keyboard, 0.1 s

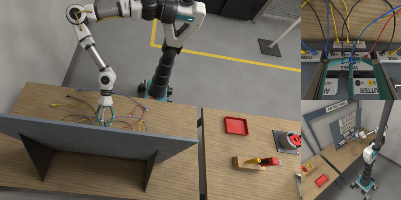R -143 983 284, -5 67 -74, 84 -37 -39, 13, tips 0 -11 200, 8 8 198, -13 8 199. Base. Camera 1964, 12 89 44, 99 -13 0

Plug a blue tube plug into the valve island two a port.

> a3 f2 s4 x13
